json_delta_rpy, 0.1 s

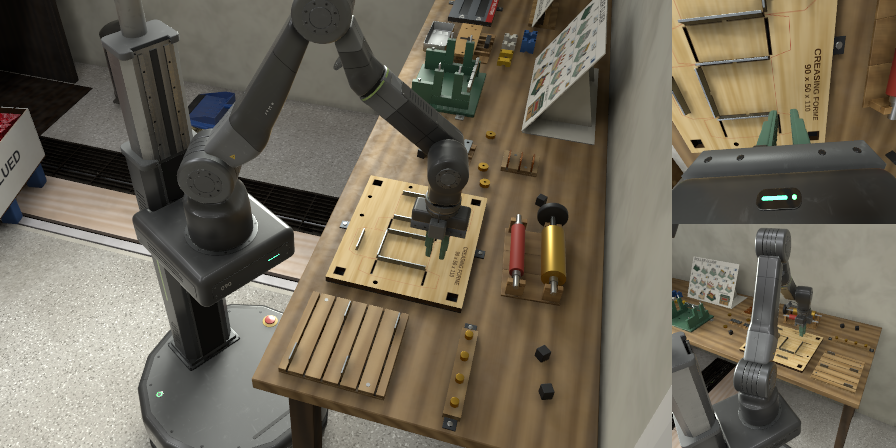R 456 275 52, -1 1 -100, 86 51 0, 18. Base. Camera 1048 -541 1039, -55 49 -68, 67 74 0

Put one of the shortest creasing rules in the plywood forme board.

{"arm": {"position": {"x": 7.8, "y": -22.9, "z": -0.5}}}
